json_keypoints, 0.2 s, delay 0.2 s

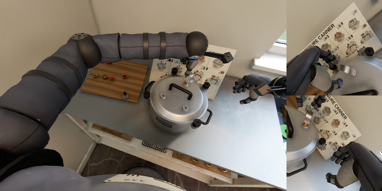R 483 -301 277, 0 0 -100, 96 27 0, 34, tips 16 22 124, 21 71 125, 4 72 125, -13 72 121, -28 74 109. L 575 -97 284, 0 1 -100, -98 20 0, 39, tips 15 -20 124, 24 -74 125, 6 -74 126, -10 -40 66, -21 -39 60. Base. Head 12 57. Camera 119 13 728, 54 11 -84, 20 -98 0
{"right": {"points": [482.5, -300.6, 397.2, 456.4, -308.0, 277.2, 508.6, -293.6, 277.1], "thumb": [15.5, 22.3, 123.9], "index": [21.4, 71.4, 125.3], "middle": [4.1, 71.6, 125.3], "ring": [-12.6, 71.9, 121.3], "little": [-27.7, 73.8, 109.3]}, "left": {"points": [574.9, -97.5, 404.2, 546.1, -90.8, 284.2, 604.0, -102.5, 284.2], "thumb": [15.0, -20.0, 124.0], "index": [23.8, -73.8, 125.2], "middle": [6.1, -74.2, 125.5], "ring": [-9.8, -40.2, 66.3], "little": [-21.1, -39.2, 59.6]}, "base": [0.0, 0.0, 0.000], "head": [0.201, 0.991]}

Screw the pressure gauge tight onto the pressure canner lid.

{"right": {"points": [482.3, -300.1, 397.2, 456.1, -307.7, 277.2, 508.6, -293.1, 277.2], "thumb": [15.5, 22.4, 123.9], "index": [21.5, 72.1, 124.9], "little": [-27.7, 73.5, 108.8]}, "left": {"points": [580.3, -106.5, 403.9, 559.3, -85.1, 283.9, 601.1, -128.1, 283.9], "thumb": [15.1, -19.2, 124.1], "index": [23.8, -74.1, 125.2], "middle": [6.1, -74.1, 125.4], "ring": [-9.8, -40.2, 66.6], "little": [-20.7, -39.3, 60.1]}}
